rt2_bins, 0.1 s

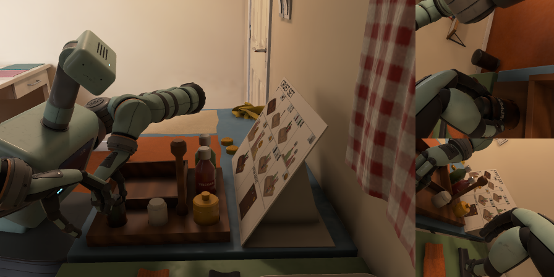R 417 -356 172, 38 14 -91, 52 79 34, 40, tips 13 13 104, 18 66 105, 4 65 105. L 361 -163 71, 19 -10 -98, 47 88 0, 35, tips 13 -14 104, 19 -61 106, 4 -62 105. Base. Camera 671 -783 482, -15 92 -37, 99 15 -2

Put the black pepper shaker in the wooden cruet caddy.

0 128 128 128 128 128 128 129 128 128 128 128 128 128 128 128 128 128 128 127 128 128 128 190 128 128 128 128 128 128 128 128 128 128 128 128
